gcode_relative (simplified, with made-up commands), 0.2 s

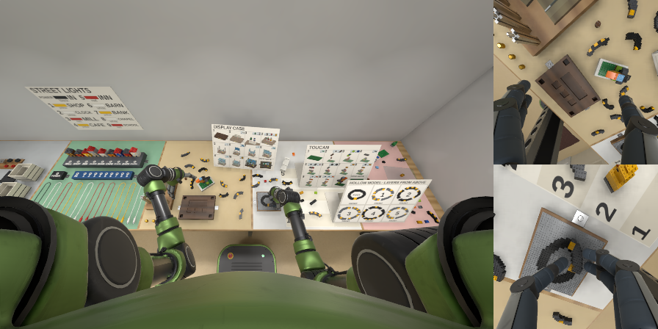R 412 -161 51, -2 -2 -100, -85 -53 2, 21, tips 0 -20 146, 12 18 146, -12 19 147. L 452 340 192, 0 0 -100, 74 -67 0, 126, tips 0 75 145, 12 -74 147, -12 -74 147. Base. Head 0 59. Camera 100 1 1006, 51 0 -86, 0 -100 0

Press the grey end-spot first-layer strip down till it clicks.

T1 G91 G1 X2.5 Y1.6 Z0.2 A0.0 B0.0 C0.0 S20.9
